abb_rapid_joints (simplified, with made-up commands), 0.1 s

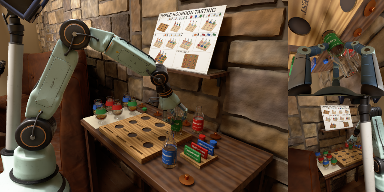R joints 24 11 102 26 34 -42, 519 -181 107, 45 0 -89, 89 0 45, 50, tips 0 -30 145, 30 18 146, -30 17 146. Torso joints 157. Base. Camera -148 -772 486, 60 75 -29, 78 -63 -1
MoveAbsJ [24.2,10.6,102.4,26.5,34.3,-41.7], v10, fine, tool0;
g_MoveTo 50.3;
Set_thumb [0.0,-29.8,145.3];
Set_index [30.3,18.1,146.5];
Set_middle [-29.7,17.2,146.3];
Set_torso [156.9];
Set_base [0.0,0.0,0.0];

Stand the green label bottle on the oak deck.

MoveAbsJ [24.2,10.8,102.8,26.9,33.6,-42.2], v30, fine, tool0;
g_MoveTo 34.9;
Set_thumb [0.0,-27.0,144.4];
Set_index [11.7,15.3,140.5];
Set_middle [-11.5,14.7,141.2];
